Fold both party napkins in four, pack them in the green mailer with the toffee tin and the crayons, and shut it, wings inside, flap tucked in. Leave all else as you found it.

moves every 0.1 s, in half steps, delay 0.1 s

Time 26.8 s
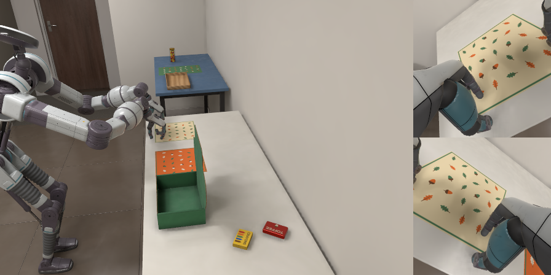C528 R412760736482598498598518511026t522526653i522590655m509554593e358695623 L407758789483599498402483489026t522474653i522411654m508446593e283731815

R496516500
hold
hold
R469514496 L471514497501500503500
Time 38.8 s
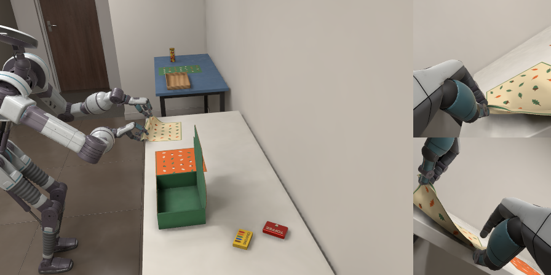C528 R391759738576565509564424508015t521533653i523583655m508554593e348714621 L398742788545589505412545489000t522453654i526435655m509444578e246744815

R496506500t500504500i500495500
R496506500t500504500i500495500
R496504500t500505500i500495500
R494506500i501495500
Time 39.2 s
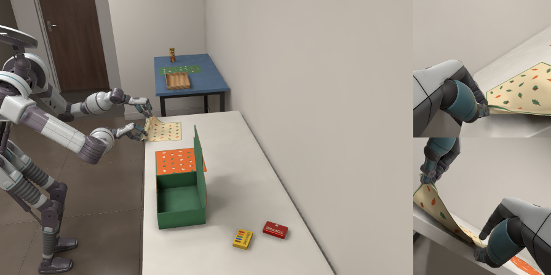C528 R390760738576565509564424508007t521538653i523577655m509554593e347714621 L398742788545589505412545489000t522453654i526435655m509444578e246744815

R492508499t500504500i501495500
Rt500504500i501495500
R498502499t500504500i500495500
Rt500504500i500495500
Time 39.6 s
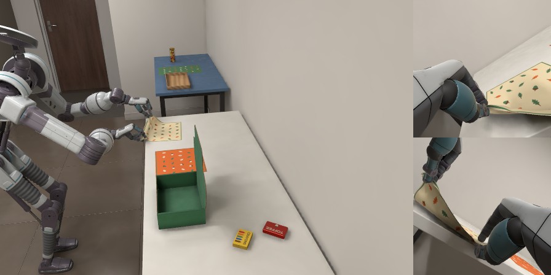C528 R389761738576565509564424508000t521543653i524571655m509554593e347715621 L398742788545589505412545489000t522453654i526435655m509444578e246744815

Rt500504500i500495500
Rt500504500i501494500
Rt500504500i501494499
Rt500505500i501494499
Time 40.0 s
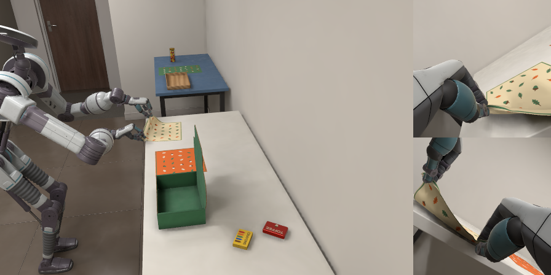C528 R389761738576565509564424508000t521547653i525566656m509554593e347715621 L398742788545589505412545489000t522453654i526435655m509444578e246744815

Rt500506500
Rt500503499
Rt501508497i501490497m500500498
Rt501512495i502485495m500499496
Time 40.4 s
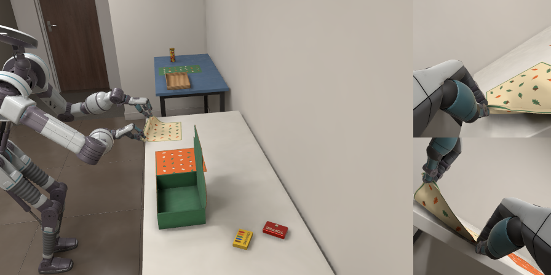C528 R389761738576565509564424508000t521548654i525566655m509554593e347715621 L398742788545589505412545489000t522453654i526435655m509444578e246744815

R503496499t502514495i503485495
R514476497500500511500m500500496e513476490
R527454496497500523500t502516495m500500496e523458481
R538438491496500531500i501487495m500500496e526448474
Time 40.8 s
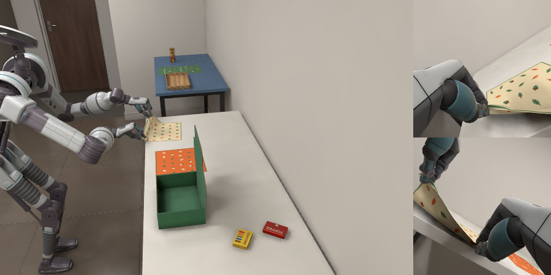C528 R390760738574567509566425508000t521546654i526563655m509553589e348714620 L398742788545589505411545489000t522453654i526435655m509444578e246744815

R541440488496500537500m500500496e524448471
R548438487496500542500m500500496e526442474
R548442489494500541500m500500496e523444479
R530462495499500525500m500500496e515464489
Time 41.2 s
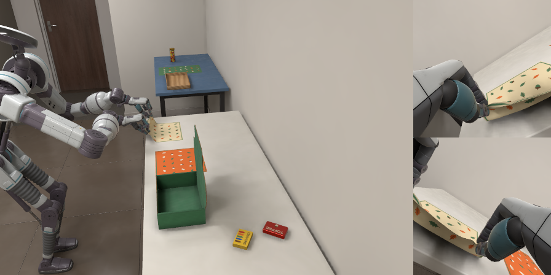C528 R399747735552585506585448510000t520546654i525563655m509554583e353703614 L398742788545589505412545489000t522453654i526435655m509444578e246743815

R510486497500500511500m500501497e507486494
R498502499
Rm500502499
hold
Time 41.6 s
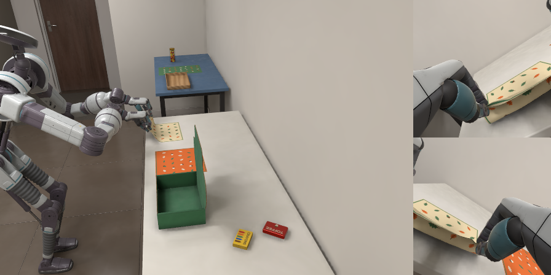C528 R401744735545589506589455510000t520546654i525563655m509555579e355698613 L398742788545589505412545489000t522453654i526435655m509444578e246744815

R525492503498500510500t502515496i502487495 L523492503498500510500i502515495e542502487
R564480508498500527500t502514496 L559480508495500528500t500485495i501514495e610506462
R595472510498500538500i502488496 L589474510493500538500e661504435
R604484509496500543500t502513496 L599486505494502543500e674488431
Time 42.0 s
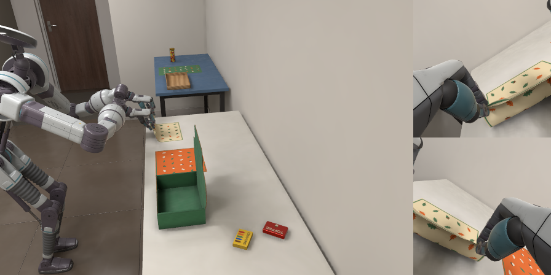C528 R409741736534594504593466511000t520547654i525564655m509556579e357695614 L405739789534594503407534488000t521453654i525435655m509444578e256744811

R605494512496498542500 L600498503494502541500t501486496e664462451
R603506513498498538500 L600508508496502537500
R599524511497500533500t502512496 L597526511497500533500i502513496
R596540512499500530500i502488496 L594540512496500531500
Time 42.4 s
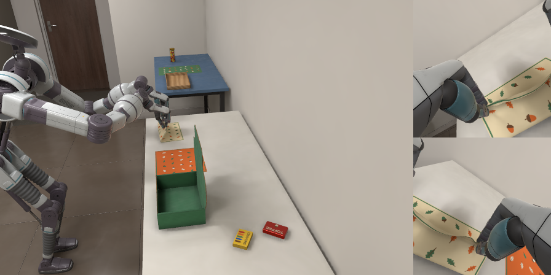C528 R429742738505600501599495512000t520547654i525564655m509556579e361686623 L425740791506600499401505489000t521454654i525435655m509444578e290738800

R586548511499500525500e507494574 L587548509499500525500
R569552506499500519500e504498566 L568550508499500519500
R550550505499500513500e499504558 L547552506499498513500
R538552502498500510500 L536552506499498508500
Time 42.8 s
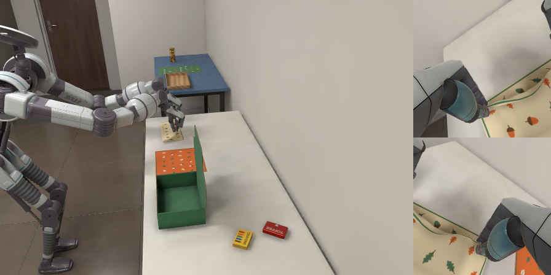C528 R444750740488599499599512512000t520546654i525563655m509556579e363685638 L440749792488599497401488489000t521454655i525436655m509444578e311725794

R529546503500500506500 L528546505500500506500i502512496
R514530501 L516530502501500503500
R505512498
hold
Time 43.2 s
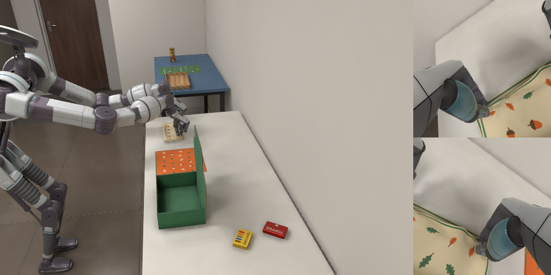C528 R450759741482598499598517512000t520546654i525563655m509556579e362687647 L446758793482598497402482489000t521454655i525436655m509444578e318720790

hold
R499500502
hold
L501504503
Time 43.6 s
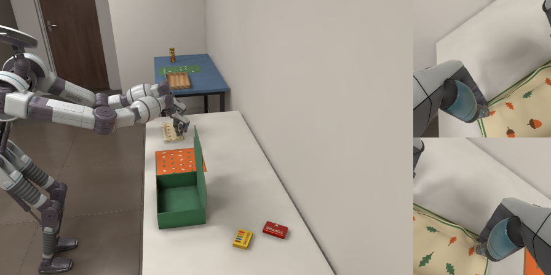C528 R449759741483599499598517512000t520546654i525563655m509556579e362687647 L445757793483598497402483488000t521454655i525436655m509444578e317721790

hold
hold
hold
R502502501499500502500i502490497 L500502500i502511496m500500501
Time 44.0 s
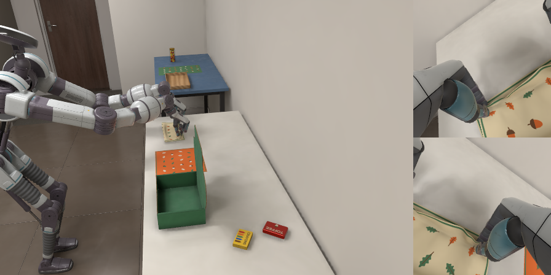C528 R450759741483599499598517512000t520546654i525563655m509556579e362687647 L445757793483598497402483488000t521454655i525436655m509444578e317721790

R506504500500500500500t502510498i501494498m500499504 L504504501t501488496i501508497m500501505
R523500503500500494500t502503499i500502500m500500507 L523502503502500494500t500495498i500499500m500499509
R539494505499500487500i499503500m500499512 L539494505503500488500t500494499m500501512
R543478506500500483500t502498500i499507500m500499510 L543478504503500482500t500496499i499494501m500501510
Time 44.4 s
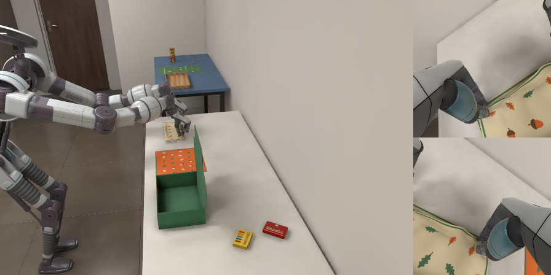C528 R453759741486599499598514512000t520548653i525565655m509555584e362687648 L448758794485599498402485488000t521456654i525437654m509445585e318720790

R534464501501500481500t502494500i498510499m500500507 L536462501504500480500t500499498i498488500m500501506
R513454477501500481500t501489500i498513499m500500503e509484450 L513452477503500482500t500504498i498485499
R492454450502500484500t500489500i498511500e508488410 L492452450502500484500t501509498i498479499
R474470419502502490500t500489500i499510500e502500382 L471470422502500490500t500512500i498488499
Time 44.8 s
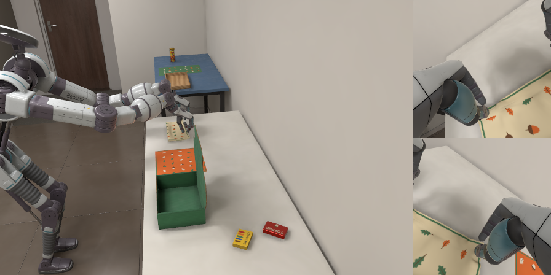C528 R459751739499600499599502512005t522541653i524577654m509555593e363684647 L455750792498600500401498488000t521456653i524426654m509446593e319720789

R461488403502502494500t500490500i499509500e493508372 L461488403500500494500t500512500i499492500
R457502397501500498500t500490500i499509500e485510371 L457500397t500512501i499495500
R457498397501500498500e478506377 L456500399501500496500t500510501i499494501
R455500396501500498500e472506381 L456500399
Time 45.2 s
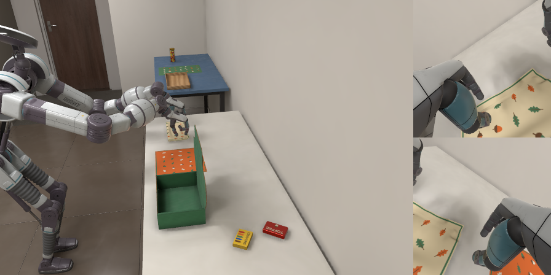C528 R452748719504600501599496511022t521529653i522588654m509554593e362685621 L447747772503600500401503488020t521470653i522413654m509446593e312729785

R453500395499500497500e468502386 L455500398501502498500t500503500
R455500396e464498391 L456498399499502497500i500499500
R455502396500500500500e458498395 L456500399499500497500
R457502397501500498500e453496395 L457500397501500498500
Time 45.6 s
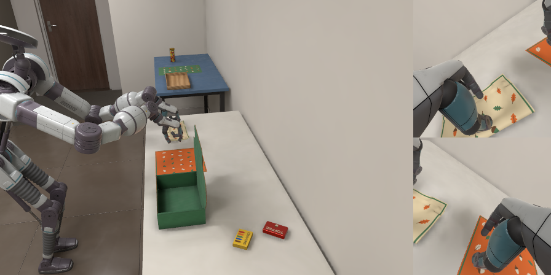C528 R443748701507600501599493511025t521526653i522590655m509554593e355685597 L439747753506600501401506489026t521474653i522410655m509446593e307737778

R457500397501502498500e450492398 L457498397501500498500e490512487
R455502396501502498500e446490403 L456500399501502498500e491510494
R457500397499500497500e441486405 L459496404501502498500e497502497
R456500399499500497500e437484408 L456498399499500497500e501502492
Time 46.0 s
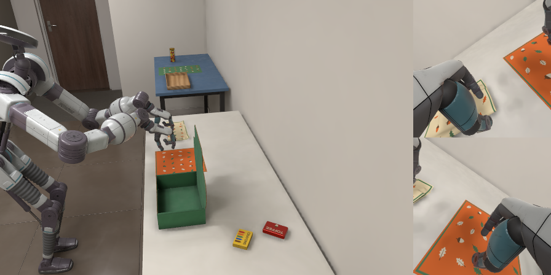C528 R433748676510600501599490510026t521526653i522590655m509554593e345684575 L429746729509600501401509489026t521474653i522410655m509446593e304741774

R457498397501500498500e434482411 L458496399500500496500e509496499
R455500396501500498500e431480414 L457500397e511496494
R457498397501500498500e427476419 L459498398501502498500e518488492
R456498399501502498500e425472423 L456498399499500497500e519488484
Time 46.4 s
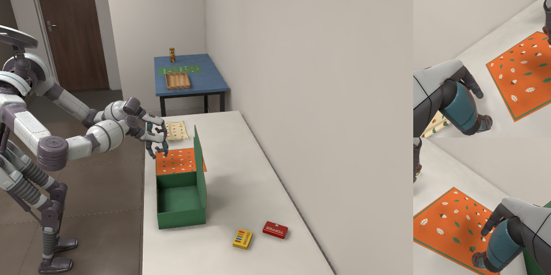C528 R424747655512599501599488511026t521526653i522590655m509554593e331681556 L420746708512599501401512489026t521474653i522410655m509446593e305741772

R460500405501502498500e428472433 L460498406499500497500e512498470
R474502440501500498500 L474500440
R491500479 L492498477
hold
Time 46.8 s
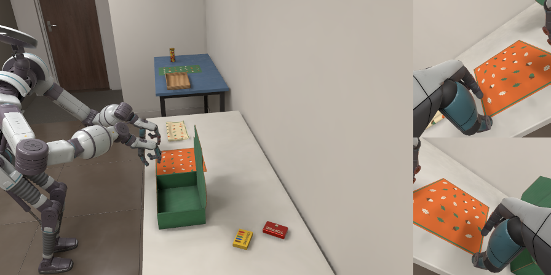C528 R417747639514599502598486510026t521526653i522590655m509554593e317676543 L413746692514599501402514490026t521474653i522410655m509446593e307740767

hold
hold
hold
R500500496 L499498497
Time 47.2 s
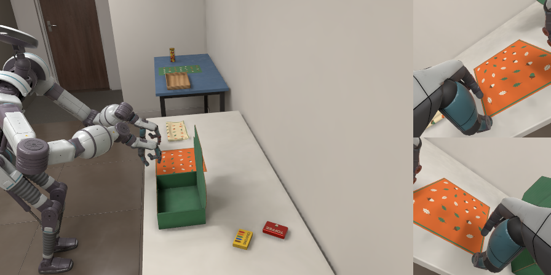C528 R418747639514599502599486510026t521526653i522590655m509554593e317676543 L414746692514599501401514490026t521474653i522410655m509446593e307740767

R500500496 L499498497
hold
hold
R515522500496500520500 L513522499499500519500
